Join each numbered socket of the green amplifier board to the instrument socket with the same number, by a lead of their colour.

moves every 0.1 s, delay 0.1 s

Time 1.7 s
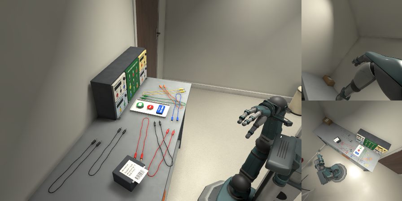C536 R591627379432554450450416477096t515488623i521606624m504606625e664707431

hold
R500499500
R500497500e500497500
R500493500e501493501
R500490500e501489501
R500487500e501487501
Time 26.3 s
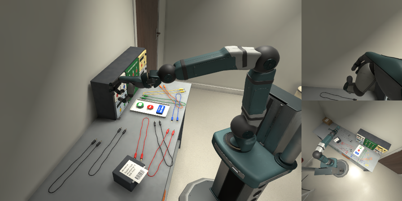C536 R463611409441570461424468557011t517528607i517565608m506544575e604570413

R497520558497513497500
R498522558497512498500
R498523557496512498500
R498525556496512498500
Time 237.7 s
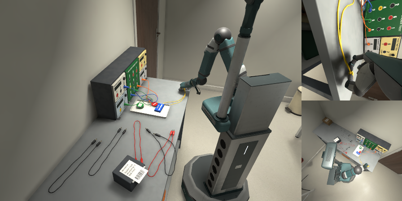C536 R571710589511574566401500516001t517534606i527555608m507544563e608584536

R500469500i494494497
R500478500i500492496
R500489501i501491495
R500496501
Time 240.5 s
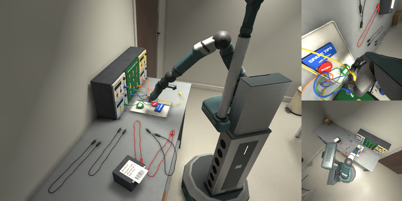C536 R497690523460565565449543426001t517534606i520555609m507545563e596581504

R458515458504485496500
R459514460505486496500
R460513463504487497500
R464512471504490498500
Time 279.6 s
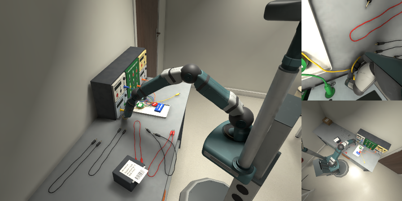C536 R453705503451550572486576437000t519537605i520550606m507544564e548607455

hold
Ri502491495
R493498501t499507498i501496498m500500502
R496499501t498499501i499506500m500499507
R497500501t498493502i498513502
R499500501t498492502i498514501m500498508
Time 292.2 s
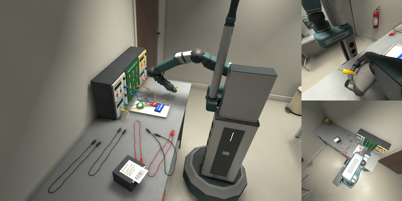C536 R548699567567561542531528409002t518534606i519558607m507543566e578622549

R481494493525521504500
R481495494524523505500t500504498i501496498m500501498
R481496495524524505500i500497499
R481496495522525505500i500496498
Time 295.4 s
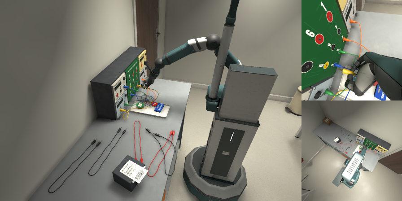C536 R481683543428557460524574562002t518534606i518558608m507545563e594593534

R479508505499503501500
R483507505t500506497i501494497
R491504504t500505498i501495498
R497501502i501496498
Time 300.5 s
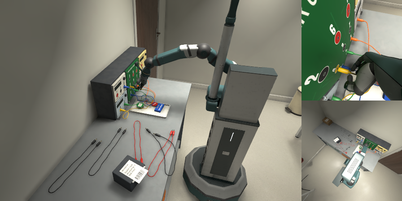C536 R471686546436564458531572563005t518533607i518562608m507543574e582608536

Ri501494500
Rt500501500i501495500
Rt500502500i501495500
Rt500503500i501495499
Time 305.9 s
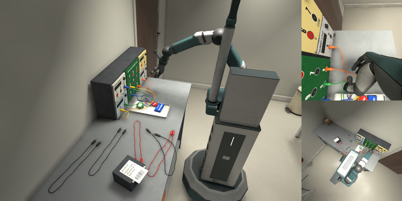C536 R502674573428565477547571552012t517528606i517566608m507544574e604586536

B460500498
B456500498
B452500498
B449500498
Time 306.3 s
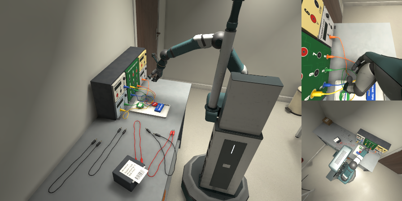C536 R498674556427565477547571552012t517528606i517566608m507544574e599586520

B445500498
B441500498
B438500498
B436500497
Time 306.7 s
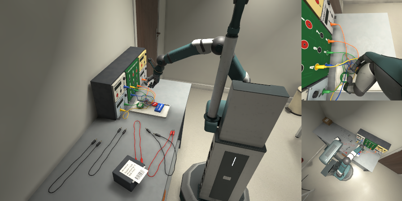C536 R491674533427565477548571551012t517528606i517566608m507544574e593586497

B434500497
B432500497
B430500497
B428500497
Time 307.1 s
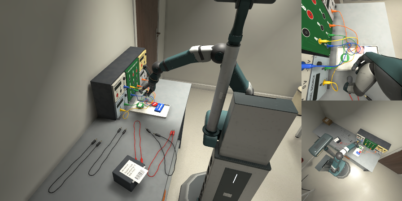C536 R483674505427565478548571551012t517528606i517566608m507544574e585586469

B427500497
B427500497
B427500497
B426500497
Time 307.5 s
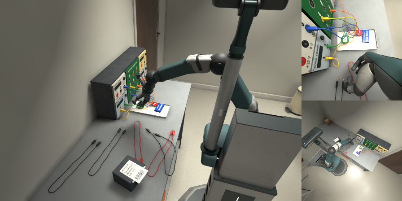C536 R475674476427565479548571551012t517528606i517566608m507544574e576586439

B426501497
B427501497
B428500499
B429500500
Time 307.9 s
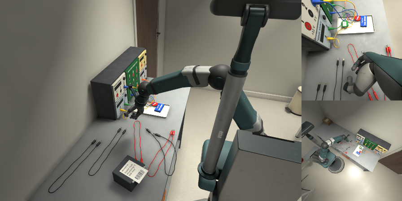C536 R466674446427565479549571550012t517528606i517566608m507544574e567586408

B430500498
B432500497
B435500497
B437500497
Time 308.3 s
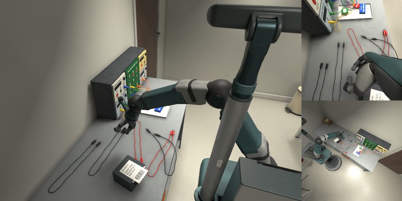C536 R457674418427565480549571550012t517528606i517566608m507544574e558586379

B440500498
B444500498
B446500498
B450500498
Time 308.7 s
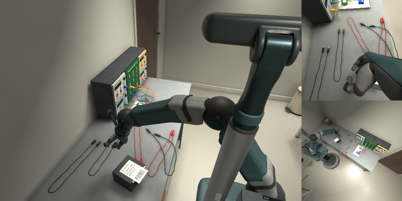C536 R450674394427565480550571550012t517528606i517566608m507544574e550586354

B454500498
B458500498
B462500498
B466500499
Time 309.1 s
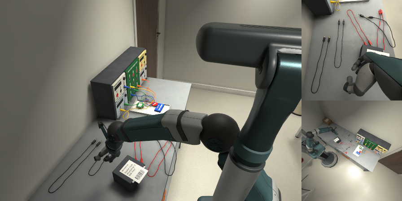C536 R444674376426565481550571549012t517528606i517566608m507544574e543586335

B471500499
B476500499
B480500499
B485500500
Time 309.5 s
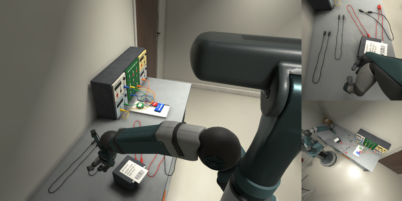C536 R440674365426565481550571549012t517528606i517566608m507544574e539586322

B490500500
hold
hold
R501500502500499500500
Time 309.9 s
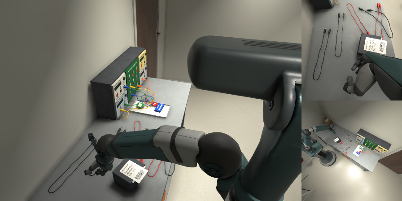C536 R439674362426565481550571549012t517528606i517566608m507544574e538586318

R501501507502495500500
R502503514505491501500
R504505525509485501500
R505506533512479500500
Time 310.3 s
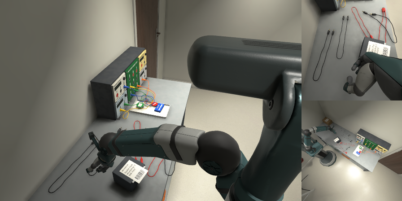C536 R440675366428566477544569558012t517528606i517566608m507544574e538587319

R505507538515475500500
R506508541518473499500
R506507542519473498500
R505507542519474497500
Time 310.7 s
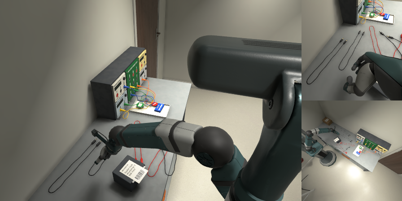C536 R442679382440574469517550585012t517528606i517566608m507544574e538590326

R505507541520474496500
R506507540521474495500
R507507539521475493500
R506507537521476493500
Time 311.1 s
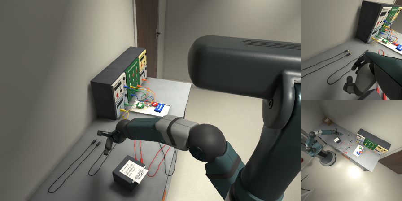C536 R445682400458587473484522596012t517528606i517566608m507544574e537595334

R505507537521476492500
R505506536522476491500
R505507535522477490500
R505508535522478489500
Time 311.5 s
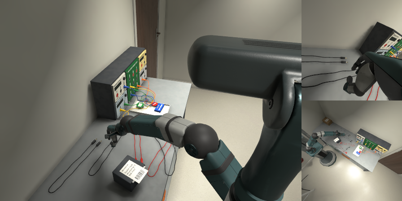C536 R448686417478597491451497587012t517528606i517566608m507544574e535601341

R505508534522478489500
R505507533523479488500
R505507532523479488500
R505509532523480487500
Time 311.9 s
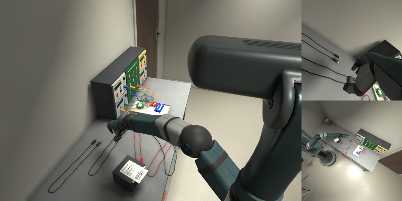C536 R450689433494598520424483562012t517528606i517566608m507544574e534608347

R505510533523481486500
R505509533524481485500
R506509533524482485500
R506511532523484485500
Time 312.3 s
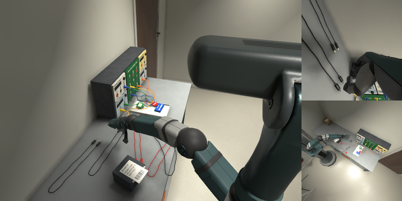C536 R453693448504585553406486531012t517528606i517566608m507544574e533616352

R506515529521486486500
R505519523518488488500
R503521514511493492500
R501518505
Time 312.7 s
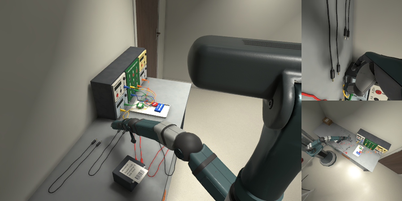C536 R455699460507565575400500510012t517528606i517566608m507544574e532627358

R501511500
hold
hold
hold
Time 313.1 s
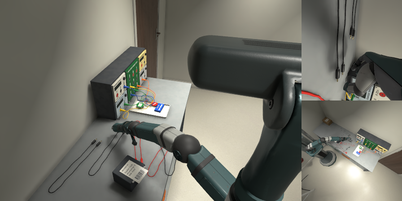C536 R455703461507564576400500509012t517528606i517566608m507544574e532630359

R500508499
R500517498499500501500
R500522499
R500521500499500500500
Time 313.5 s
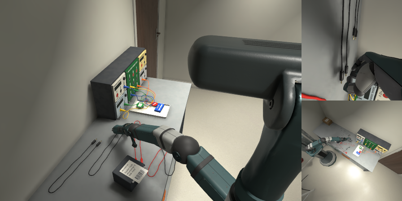C536 R455708461507565576400500509012t517528606i517566608m507544574e531632359

R501517502499501500500
R502511505
R502506504
hold
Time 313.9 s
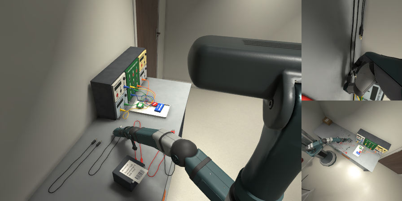C536 R456714462508566575401500510012t517528606i517566608m507544574e531638360

R502502501
Rt500505500i500495500
R502503501
R501503501
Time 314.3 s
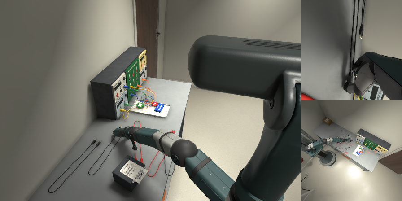C536 R456714462508566575401499511009t517530606i517565608m507544574e531639360

Ri501495500
Ri501495500
Rt501501500
Ri500498500
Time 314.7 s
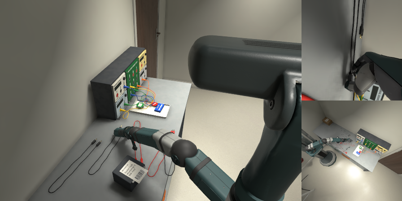C536 R456714462508565575401499511003t517533606i518559608m507544574e531639361

Rt501502499i500497499m500500499
Rt501506497i501493497m500500497
Rt502509495i502490495
Rm500500497
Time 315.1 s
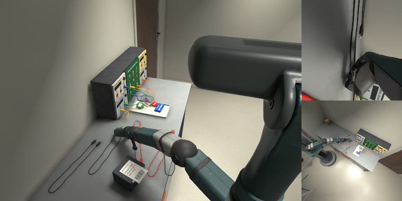C536 R456715462508566575401500511002t517534606i518558607m507544572e531639361

R500502499t502510496m500500497
Rm500500497
Rm500500497
hold
Rm500500497
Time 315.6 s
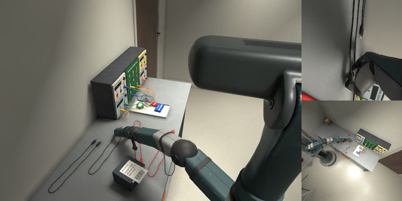C536 R456715462508566575401500511001t517534606i519557607m507544568e531639361

hold
R500501499
R500494498m500500497
R500485496
R500471497t501506497i501493497m500501498
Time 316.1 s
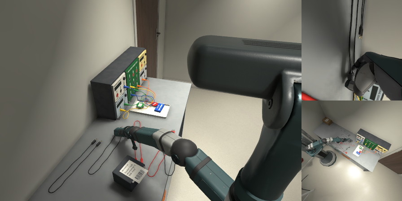C536 R456713462508566575401500510001t518534606i519557607m507544564e531638360

R500465499t500504498i500496499m500501499
R500468500
R500477500i501496498
R501487501
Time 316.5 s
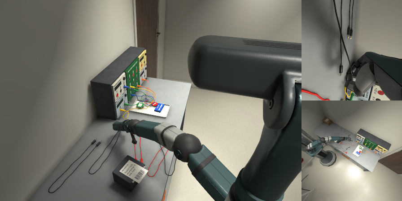C536 R456700461507566575401500510002t517534606i518557608m507545563e532629358

hold
hold
hold
R506500498
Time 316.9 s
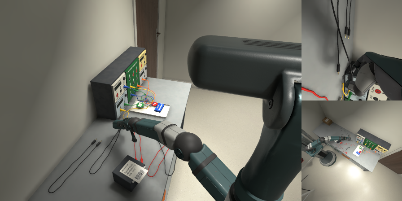C536 R456698461508566575401500510002t517534606i519557608m507545563e533627358

R514499496500501500500
R521498493500502500500
R525495490500502500500
R524487486
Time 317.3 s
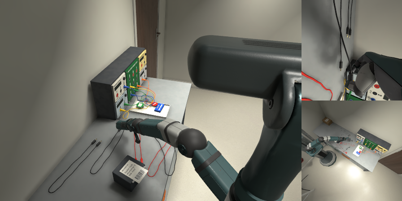C536 R463697459509566575401500512002t517534606i519557608m507545563e535621357

R521476484
R518464480t501505497i501495497
R515455477500499499500t501506497i501494497
R512452474501496496500t501507496i501493496
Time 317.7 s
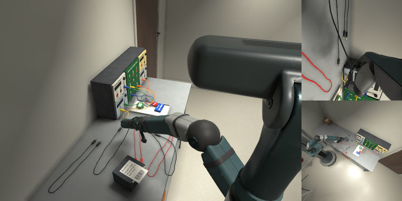C536 R471685451509565575401500513002t517534606i519557608m507545563e541606351

R509454472503493491500t501508496i501492496
R502464473505487484500t501509495i501491495
R495476476508482479500t501510495i502491495
R490489481510479477500
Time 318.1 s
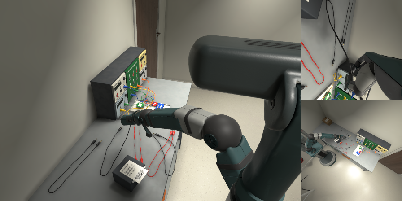C536 R473667439508558581401517498002t518534606i518557608m507545563e547591339

R488497485510478477500t501508496i502492496
R489500488509480480500t501507496i501493496
R490501490507483483500t501508496
R492500493505487487500t501507496
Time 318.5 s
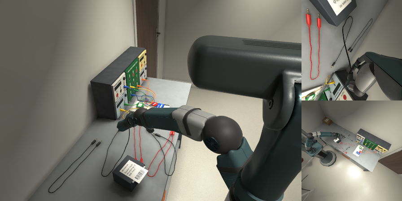C536 R468665433498545589417549474002t518534606i519557608m507545563e546589336

R495500495504491491500t500504498i500496498
R498500497502495496500
hold
Rt501504498
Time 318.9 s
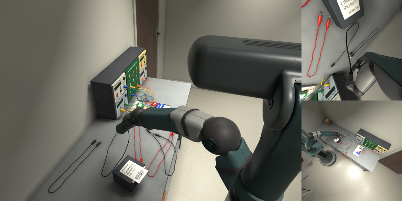C536 R466665431492541591426559467002t517534606i518557608m507545563e545590335

hold
hold
B503500500
B509500500
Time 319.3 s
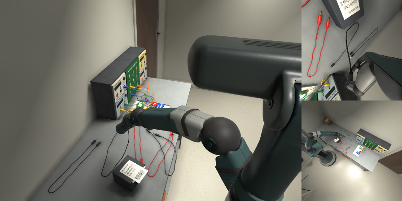C536 R466665431492541591426559467002t518534606i518557608m507545563e545590335

B517500500
B525500501
B531500501
B537500502
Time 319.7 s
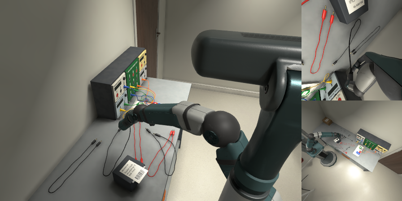C536 R468665439492541591426559467002t518534606i518557608m507545563e547590342

B543500502
B549500502
B554500502
B559500502
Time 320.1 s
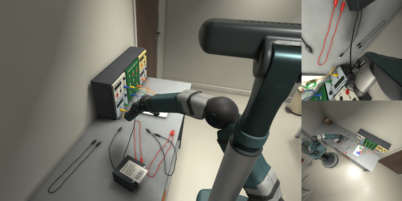C536 R474665457492541591426559467002t518534606i518557608m507545563e553590359

B562500503
B566500503
B568500503
B570500503
